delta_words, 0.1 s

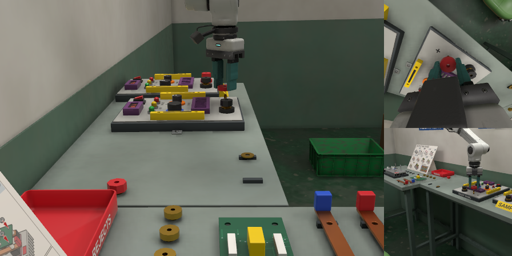R 83 231 1112, 0 100 0, 68 0 -73, 38. Base. Camera 310, -1 30 95, 100 3 0

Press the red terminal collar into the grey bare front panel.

R down 4 close 6 B500500500
